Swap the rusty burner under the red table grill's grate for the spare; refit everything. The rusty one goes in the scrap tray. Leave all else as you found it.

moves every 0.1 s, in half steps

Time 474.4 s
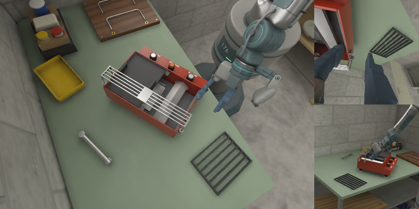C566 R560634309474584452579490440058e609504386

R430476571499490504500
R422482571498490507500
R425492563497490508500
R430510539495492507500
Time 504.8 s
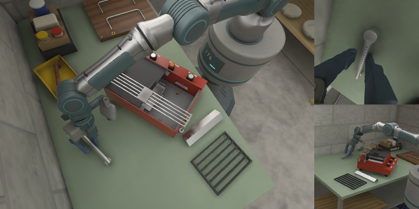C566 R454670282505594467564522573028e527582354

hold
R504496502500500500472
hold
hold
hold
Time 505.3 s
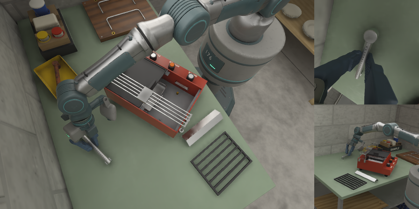C566 R454670282505594467564522573015e527583354

hold
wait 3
R502496503
R501482502
R503468501
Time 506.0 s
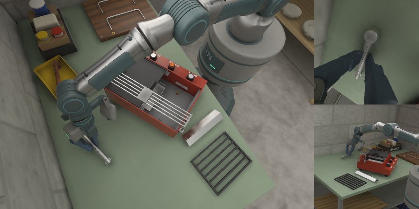C566 R454670282505594467564522574015e527582354

R504456502
R505458504
R502470503
hold
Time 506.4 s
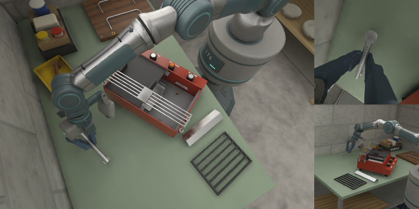C566 R454662282505594467564522573015e528577354

hold
hold
R504484502
R504470502
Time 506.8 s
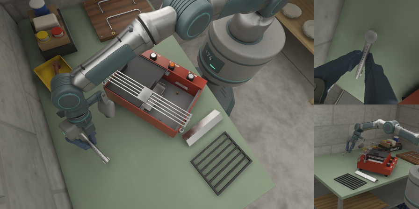C566 R454662282505594467564522573015e528577354

R503450501
R503436501
R502428503
R502430503
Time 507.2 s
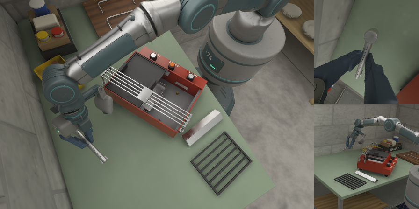C566 R454652281505594467564522573015e529571355

R502446503
R504462502
R504480502
hold
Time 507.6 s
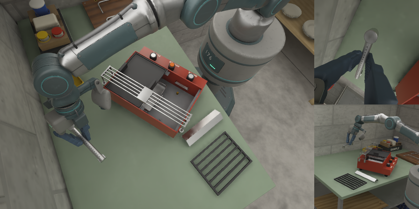C566 R454643282505594467564522573015e529568355

hold
hold
B499500500
B491500500
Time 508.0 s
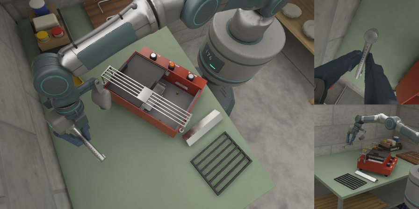C566 R454643282505594467564522573015e530568355

B476500500
B460501501
B451501501
B451501500
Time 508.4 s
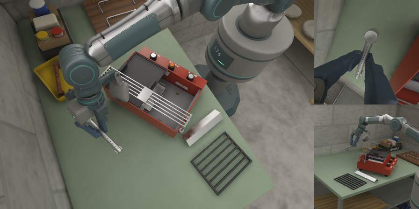C566 R469642289505594467564522574015e542567362

B460501500
B475500500
hold
hold
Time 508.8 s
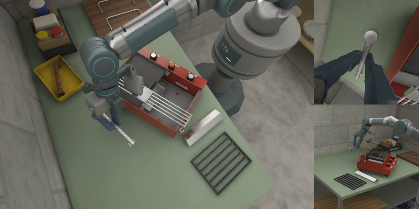C566 R477643294505594467564522573015e552569367

hold
hold
hold
hold
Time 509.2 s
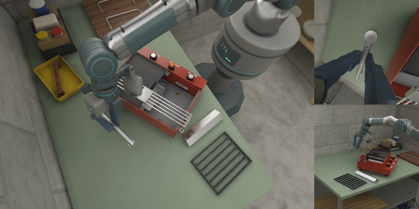C566 R476643294505594467564522573015e552568367

hold
R510484508500506500500
R517468515502512499500
R528440522504522499500
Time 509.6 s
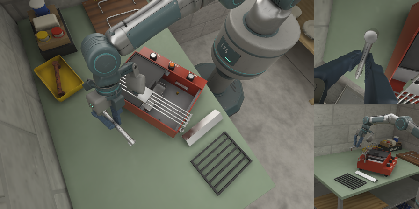C566 R478639295504595468568521570015e553562368

R536428528506528498500
R545420535506534498500
R550422541506536497500
R557430545506538500500
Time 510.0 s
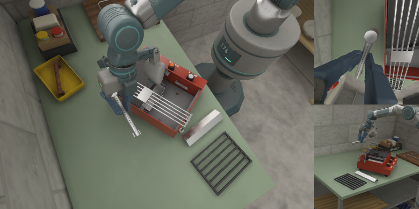C566 R487624302497596471584518551015e564540373

R562440547506538499500
R569454552504538498500
R573464557503538499500
R579476561503538499500
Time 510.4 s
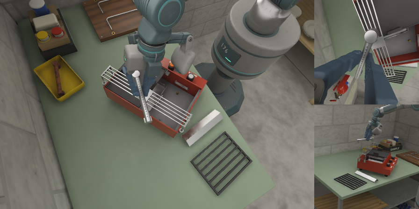C566 R502615313488596475595518526015e578520381

R582482564503538499500
R583488563502538501500
R582492562502538500500
R580500561500538500500
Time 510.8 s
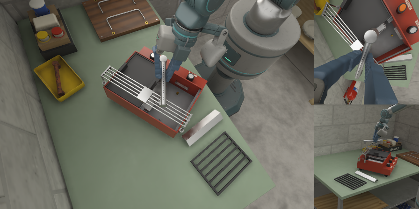C566 R518614326481596480598519499015e594507390

R576512559498540502500
R570528553498540502500
R566542548498538502500
R557556543498536502500
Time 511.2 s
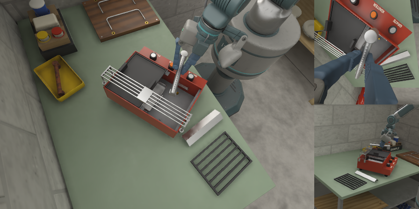C566 R532621337474595485594521471015e605501396

R549566538496536503500
R537568526497532503500
R527564513496526501500
R506552487498518501500
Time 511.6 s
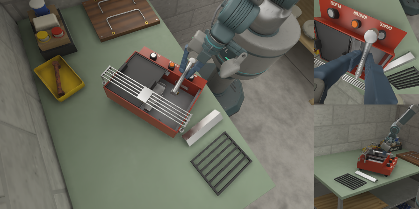C566 R539635341469595489585522452015e604502393

R485540463498510501500
R465526441
R458514431
R464504440
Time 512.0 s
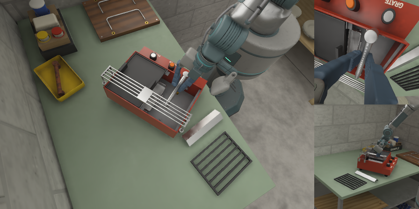C566 R532641329469595490584522449015e597509383

R474500457
R486498480
hold
hold
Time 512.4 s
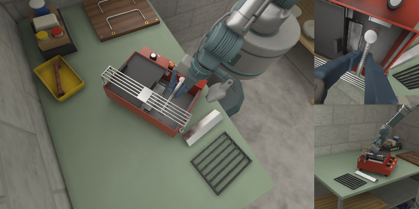C566 R529642324469594489584522450015e594512379

hold
R501496502
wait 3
R501514502
R501534502
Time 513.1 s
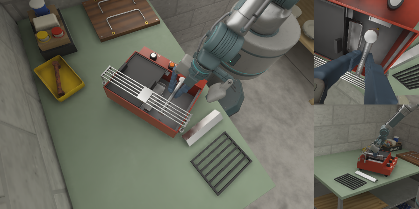C566 R529641324469594489584522450015e594512379

R501556502
R502566504
R503562503
R503546501
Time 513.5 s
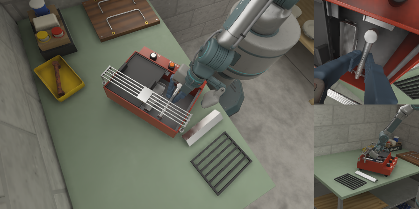C566 R529655325469594489584522450015e588518373

R503522501500500500500
hold
hold
hold
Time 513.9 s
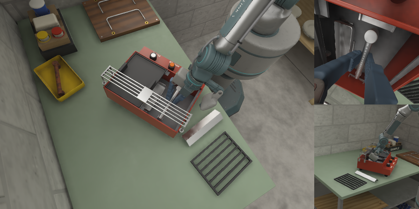C566 R529659324469594489584522450015e587520372

R501502502
R499506503
R499510503
R502510504
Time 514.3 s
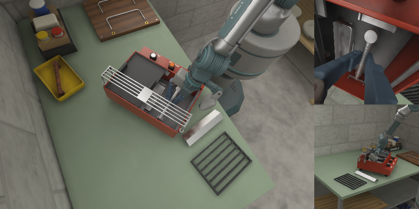C566 R529660324469594489584522450015e586521371

R503510503
R501510502
R501508502
R501508502
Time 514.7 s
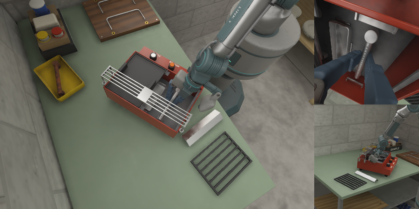C566 R529663324469594489584522450015e585523370

R502510504
R501496502
hold
hold
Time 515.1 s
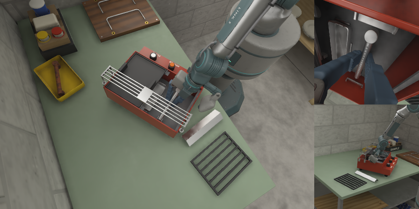C566 R529663324469594489584522450015e585523370

R502498504
hold
hold
R501498502500500500513
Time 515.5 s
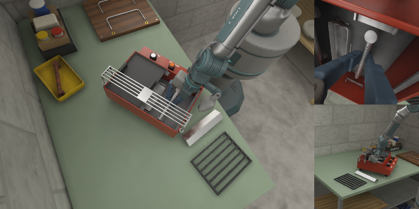C566 R529663325469594489584522450015e585523370

hold
hold
hold
hold
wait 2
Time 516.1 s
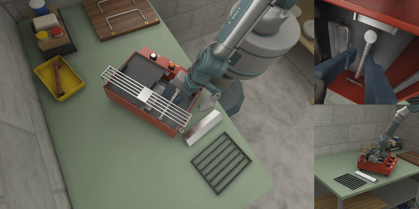C566 R529663324469594489584522450028e585523370

R503486501
R506468499
R510440502
R510418507
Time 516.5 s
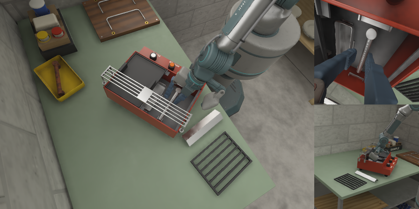C566 R530655324469594489584522450028e588519372

R509404516
R511402524
R518418534500502500500
R526440537497502499500
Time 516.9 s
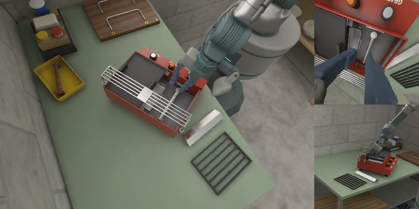C566 R533637330469594489583522449028e598508383

R541462521493504499500
R553476495486506498500
R567486468479508497500
R575492453471510492500
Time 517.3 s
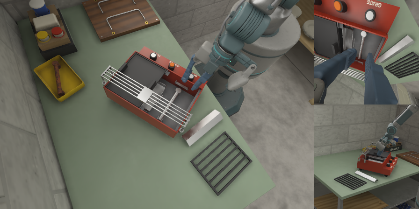C566 R545633327470593479581514443028e606503389

R579502445469510490500
R579512445468510489500
R569520452471510493500
R558524460478510497500
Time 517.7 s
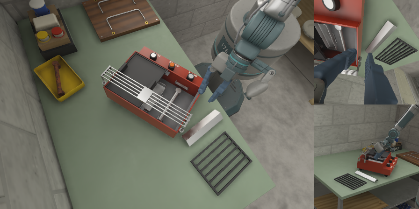C566 R560636317473589462577496436028e610503388

R549526465484512500500
R543526470490512501500
R542528471493516507500
R547536470495520512500
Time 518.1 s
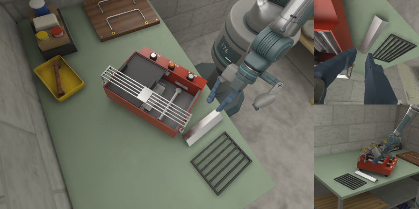C566 R569643310467585458571493429028e611505380

R548548467492522512500
R538560464490518509500
R520558470491512505500
R506546482
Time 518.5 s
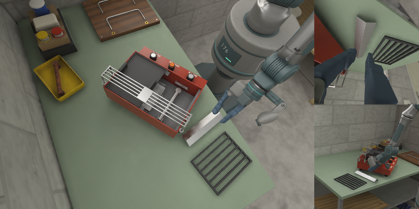C566 R575655303457580459562493422028e614514364

R499526494497502501500
R498510499
hold
hold
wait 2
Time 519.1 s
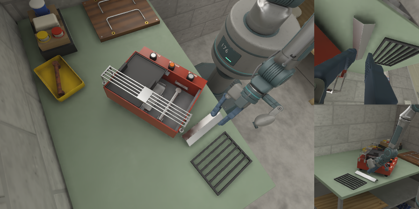C566 R575658302457580458562493422028e613517360

hold
hold
hold
R499496502500500500532
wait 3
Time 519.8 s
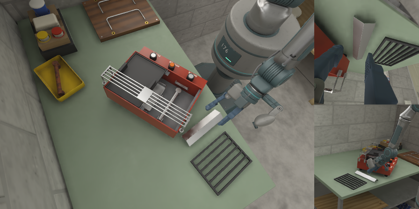C566 R574657302457580458562493422060e613517360

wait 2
R499500502
R492508495
R484518485
R473528475
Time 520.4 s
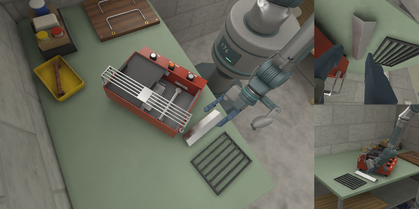C566 R573659300457580458562493422060e611519358

R470536473
R476540482498498499500
R487540491
R494530501
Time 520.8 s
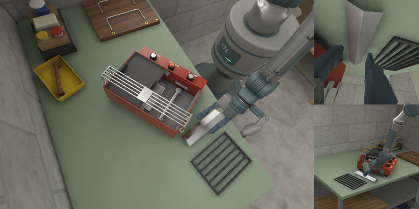C566 R568668296458580458563492422060e606526352

R498520503
R499508504
hold
hold
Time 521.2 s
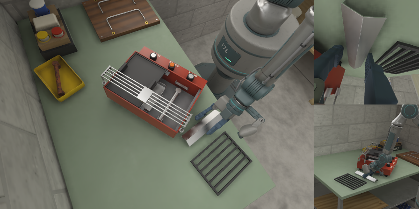C566 R567671296457580458563492422060e605529350

R501496503500500500460
R501496503500500500460
R502498501500500500460
R502498501499500502460
R502498501499500502490
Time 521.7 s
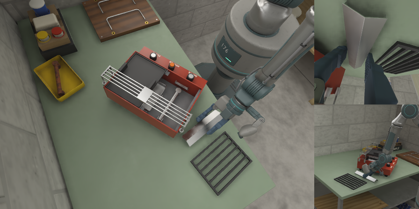C566 R567671296457580458563493422051e605529350

R501498503500500500490
R499498502500500500490
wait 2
R499488502
R499474502
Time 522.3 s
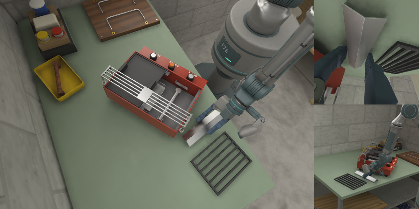C566 R567671296457580458563493422051e605529350

R499460502
R501456503
R501466503
R501482503
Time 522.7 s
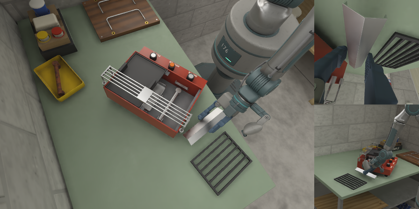C566 R567663296457580458563493422051e607523355

hold
hold
R502494504
R510482507
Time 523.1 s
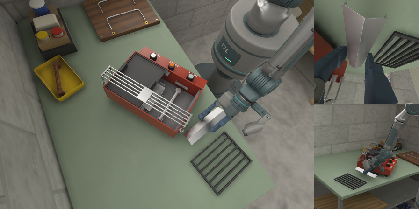C566 R567663296457580458563493422051e607523355

R519464510500496500500
R534438518500492500500
R543418526502490501500
R542404537502488501500
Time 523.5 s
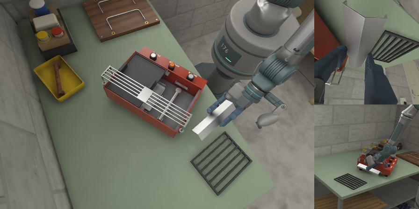C566 R574650300459580456567493426051e613514364

R532402548500486500500
R505414562500486500500
R480434569500486500500
R464458564500488500500
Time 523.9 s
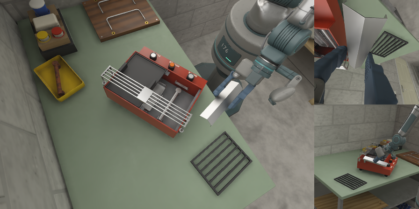C566 R574634313464580451574493434051e618502386

R457476556500492500500
R458486548501494501500
R457490545501494501500
R458492543499494501500
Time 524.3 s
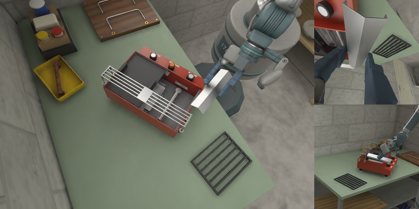C566 R565632322467580450578493437051e616499394

R459494543499492501500
R458496546500492500500
R456498550501492501500
R448504556501490501500
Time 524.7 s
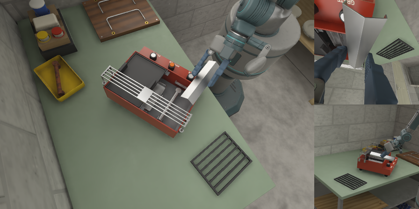C566 R556632332469580448581494442051e612499399

R446512559501488501500
R445522544500490500500
R448528519501492502500
R451528477
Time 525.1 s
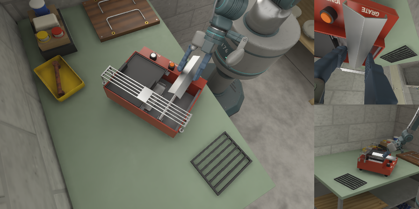C566 R544637338473580446585494448051e601502399

R453524445501498502500
R455514426
R455506426
R465502439
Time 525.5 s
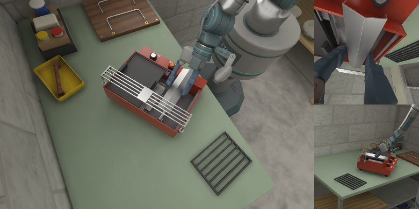C566 R534641324473580447585494448051e593508390

R475504456
R489500478
hold
R501496502
